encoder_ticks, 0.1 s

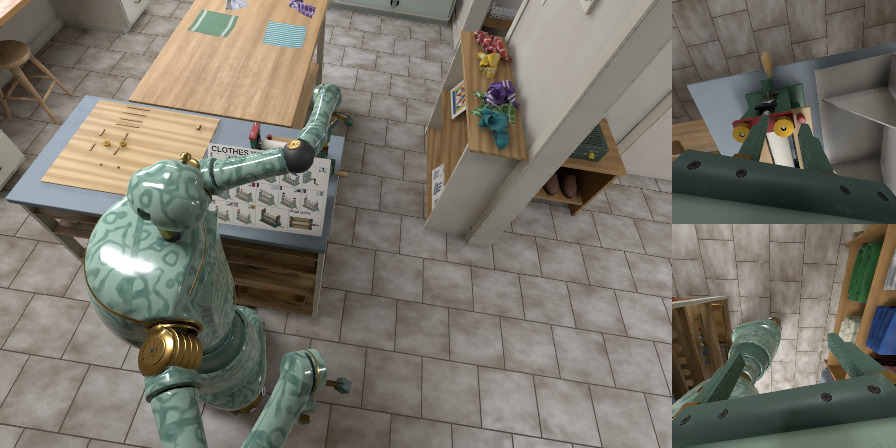R joints 123 76 -92 128 158 -132 102, 341 -331 273, 0 0 -100, 0 -100 0, 110. L joints 111 -3 98 77 -72 -104 -78, 483 520 207, 0 0 -100, -63 -78 0, 40. Torso joints 335. Base. Camera 320 -474 1219, 14 53 -84, 99 -12 9
3447,2917,1005,3504,3844,545,3213,110,3308,2015,3161,2921,1227,859,1158,40,335,0,0,2048

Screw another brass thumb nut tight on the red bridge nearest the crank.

3448,2917,1006,3504,3845,544,3213,110,3321,2017,3179,2922,1201,880,1456,40,335,0,0,2048
